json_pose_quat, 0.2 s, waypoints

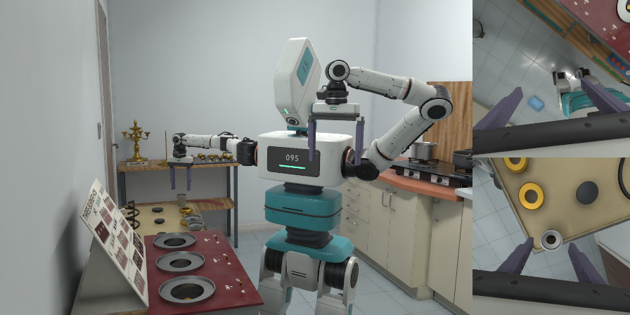R -155 -770 103, 0 0 -100, 27 -96 0, 76. L 286 200 415, 0 1 -100, 0 -100 -1, 128. Base. Camera 1472 601 638, -83 -53 -18, -53 85 -1
{"right": {"position": [-0.155, -0.770, 0.103], "rotation": [0.001, -0.991, -0.137, 0.001], "gripper": 0.076}, "left": {"position": [0.286, 0.200, 0.415], "rotation": [0.003, -1.000, -0.001, -0.002], "gripper": 0.128}, "base": [0.000, 0.000, 0.000]}

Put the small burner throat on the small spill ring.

{"right": {"position": [-0.155, -0.771, 0.103]}}
